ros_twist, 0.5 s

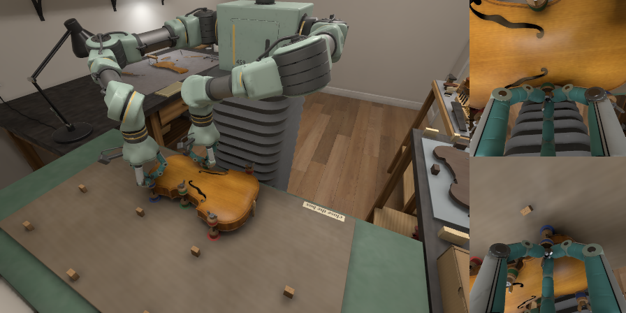R 534 -125 914, 1 0 -100, -87 -50 -1, 8, tips 0 -14 132, 10 5 132, -9 5 132. L 387 -22 913, 0 0 -100, 41 -91 0, 7, tips 0 13 131, 10 -7 132, -9 -4 131. Base. Camera 850 332 1392, -69 -37 -62, -47 88 0

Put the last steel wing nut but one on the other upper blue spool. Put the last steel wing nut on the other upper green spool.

right_twist: {linear: {x: 0.002, y: 0.003, z: 0.000}, angular: {x: 0.02, y: 0.00, z: -2.05}}
right_gripper: {position: 0.000}
right_thumb: {thumb_x: 0.000, thumb_y: 0.000, thumb_z: 0.000}
right_index: {index_x: 0.000, index_y: 0.000, index_z: 0.000}
right_middle: {middle_x: 0.000, middle_y: 0.000, middle_z: 0.000}
left_twist: {linear: {x: 0.004, y: 0.002, z: 0.000}, angular: {x: 0.01, y: 0.01, z: -2.06}}
left_gripper: {position: 0.000}
left_thumb: {thumb_x: 0.000, thumb_y: 0.000, thumb_z: 0.000}
left_index: {index_x: 0.000, index_y: 0.000, index_z: 0.000}
left_middle: {middle_x: 0.000, middle_y: 0.000, middle_z: 0.000}
cmd_vel: {linear: {x: 0.000, y: 0.000}, angular: {z: 0.000}}
